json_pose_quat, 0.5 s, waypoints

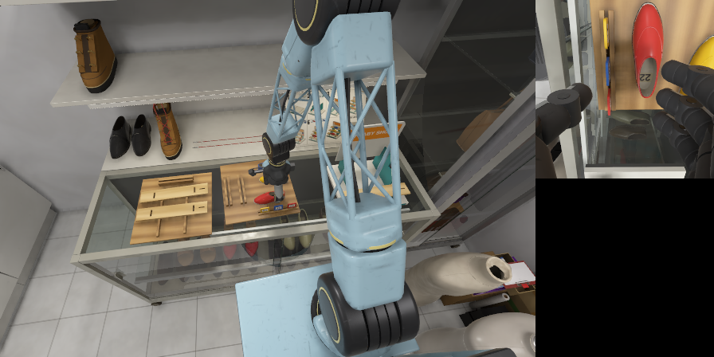R 558 43 1043, 3 0 -100, 100 -6 3, 66, tips 0 -46 176, 30 44 178, 0 43 178, -30 44 178. Base. Head -12 53. Camera 13 188 1871, 59 -12 -80, -20 -98 0
{"arm": {"position": [0.558, 0.043, 1.043], "rotation": [0.009, 0.727, 0.686, 0.012], "gripper": 0.066, "thumb": [0.000, -0.046, 0.176], "index": [0.030, 0.044, 0.178], "middle": [0.000, 0.043, 0.178], "ring": [-0.030, 0.044, 0.178]}, "base": [0.000, 0.000, 0.000], "head": [-0.205, 0.930]}

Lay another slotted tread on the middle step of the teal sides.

{"arm": {"position": [0.585, 0.246, 1.026], "rotation": [0.010, 0.731, 0.683, 0.010], "index": [0.030, 0.045, 0.178], "middle": [0.000, 0.044, 0.178]}}
